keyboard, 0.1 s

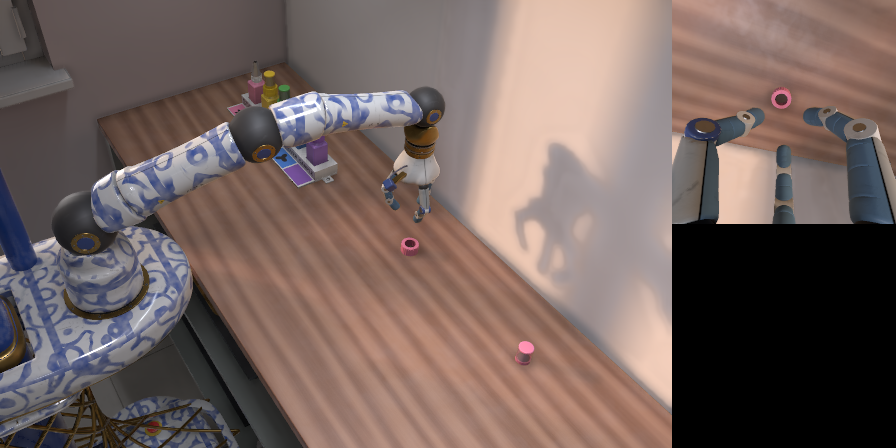R 166 975 1092, -2 100 1, -31 -2 95, 48, tips 0 -32 146, 28 16 146, -28 16 147. Base. Camera 1110, 0 69 73, 100 -1 0

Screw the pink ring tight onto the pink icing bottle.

> d2 f19
